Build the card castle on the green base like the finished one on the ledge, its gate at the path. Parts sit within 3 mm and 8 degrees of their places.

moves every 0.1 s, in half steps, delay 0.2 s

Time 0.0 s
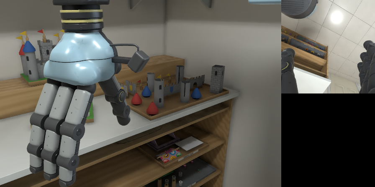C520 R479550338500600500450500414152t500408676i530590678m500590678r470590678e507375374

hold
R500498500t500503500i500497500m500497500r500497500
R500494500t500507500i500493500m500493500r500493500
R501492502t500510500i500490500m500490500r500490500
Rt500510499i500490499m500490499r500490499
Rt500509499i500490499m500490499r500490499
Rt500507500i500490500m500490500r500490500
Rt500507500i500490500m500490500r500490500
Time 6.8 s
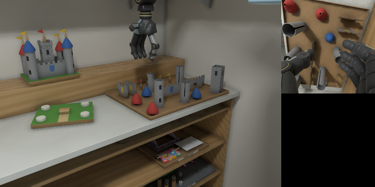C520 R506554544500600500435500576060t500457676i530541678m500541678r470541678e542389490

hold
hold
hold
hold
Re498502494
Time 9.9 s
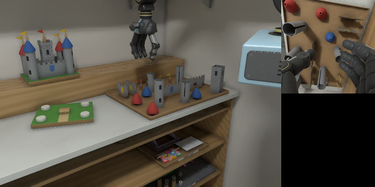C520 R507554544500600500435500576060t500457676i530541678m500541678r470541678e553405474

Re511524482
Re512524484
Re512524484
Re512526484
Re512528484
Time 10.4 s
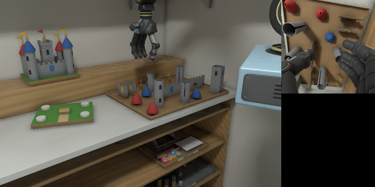C520 R507554544500600500435500576060t500457676i530541678m500541678r470541678e555410470

Re512528484
Re512528484
Re510528484
Re510528484
Re510528484
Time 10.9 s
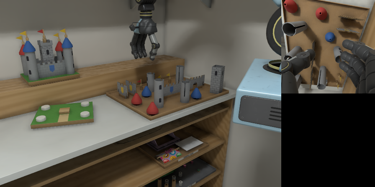C520 R507554544500600500435500576060t500457676i530541678m500541678r470541678e558418465

Re510530486
Re510530484
Re510530484
R500502500e508532487
Re508532487
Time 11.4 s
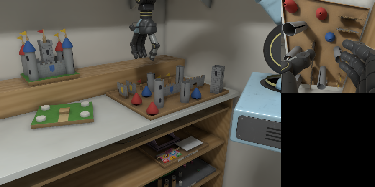C520 R507554544500600500435500576060t500457676i530541678m500541678r470541678e561424462

Re510532486
Re509528489
Re507526489
Re506522492
Re504520492
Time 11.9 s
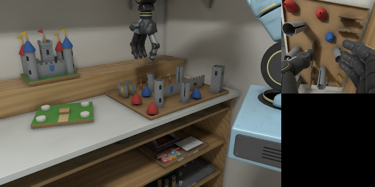C520 R507554544500600500435500576060t500457676i530541678m500541678r470541678e563432458

Re504518492
Re504518494
Re504516494
Re503514495
hold
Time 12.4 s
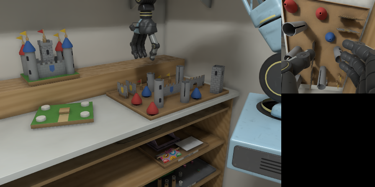C520 R507554544500600500435500576060t500457676i530541678m500541678r470541678e565438456

R500502500e501510497
Re501508497
hold
hold
hold
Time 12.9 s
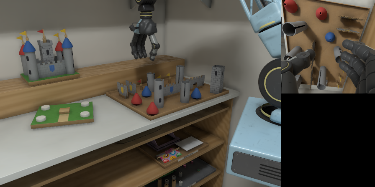C520 R507554544500600500435500576060t500457676i530541678m500541678r470541678e565440455

hold
R500500500
Re503508497
R500498500e504514494
Re506520492
Re506524492
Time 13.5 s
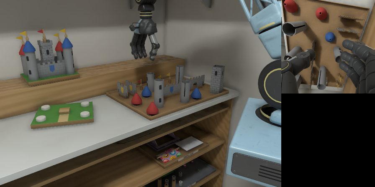C520 R507554544500600500435500576060t500457676i530541678m500541678r470541678e565440455

Re506530492
Re507532489
Re507534489
Re505536490
Re506534492
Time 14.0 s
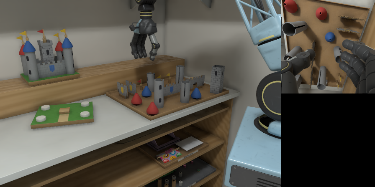C520 R507554544500600500435500576060t500457676i530541678m500541678r470541678e567447453

R500500500e506530494
Re504526494
R500502500e501520496
Re501514497
hold
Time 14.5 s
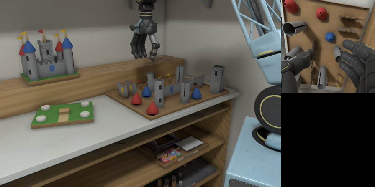C520 R507554544500600500435500576060t500457676i530541678m500541678r470541678e568456450

hold
R500502500
hold
hold
R501482502
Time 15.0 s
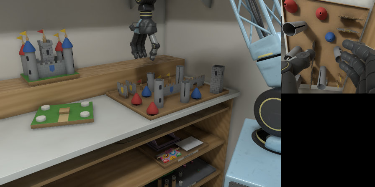C520 R507554544500600500435500576060t500457676i530541678m500541678r470541678e568457450

R504462507
R512448524
R518450543e494510514
R518468562500502500500e482520529
R516492570500506500500e477526539
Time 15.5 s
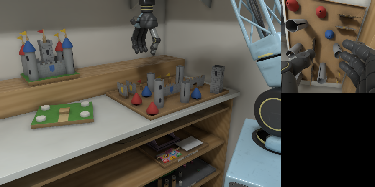C520 R508546547500600500435500576060t500457676i530541678m500541678r470541678e569457450

R519526572503512501500e478530543
R522556567503516501500e479530538
R515586554503516501500
R508604544504514501500
R505608528
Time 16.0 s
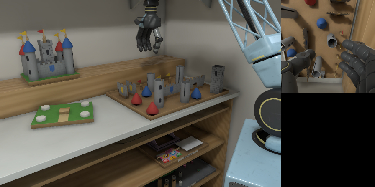C520 R513551565499600501442499581060t500457676i530541678m500541678r470541678e564464460

R502598514503504501500
R501576504
R500554500
R499528498
hold
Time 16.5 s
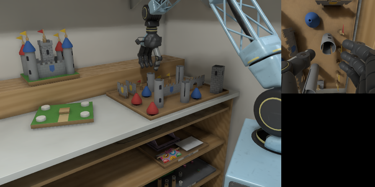C520 R514575570499600502446498584060t500457676i530541678m500541678r470541678e560470468

hold
hold
R497510499500496500500
R497522499
R497534499500496500500
R497536499
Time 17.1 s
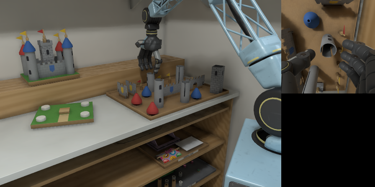C520 R514578570499600502446497584060t500457676i530541678m500541678r470541678e559471468

R499530498
R500522500
R502512499
hold
R500500500
